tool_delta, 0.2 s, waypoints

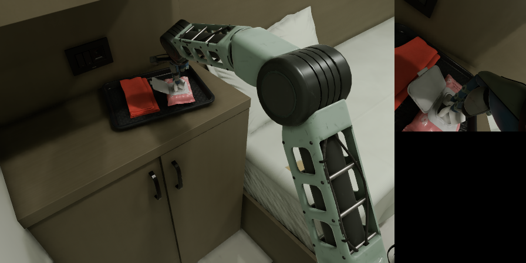R -97 534 860, 0 100 1, -17 -1 98, 0, tips 12 33 105, 20 39 104, 5 41 106, -9 35 47, -18 34 43. Camera 1481, -4 67 74, 100 5 0

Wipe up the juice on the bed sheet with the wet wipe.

R498501462500500498500t505534481i495486493m498482489r501500500l500500500
